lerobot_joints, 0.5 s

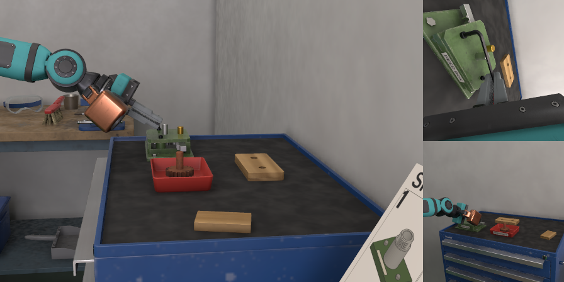R joints 9 -15 117 -19 18 110, 680 -116 1041, 84 -23 -49, 48 -11 87, 4. Camera 494 -1310 1277, 25 94 -23, 97 -25 1
{"j1.pos": 8.6, "j2.pos": -15.1, "j3.pos": 117.4, "j4.pos": -18.7, "j5.pos": 18.3, "j6.pos": 109.8, "grip.pos": 4}

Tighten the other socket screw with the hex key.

{"j1.pos": 2.4, "j2.pos": -15.9, "j3.pos": 117.9, "j4.pos": -48.4, "j5.pos": 29.2, "j6.pos": 146.8, "grip.pos": 0}
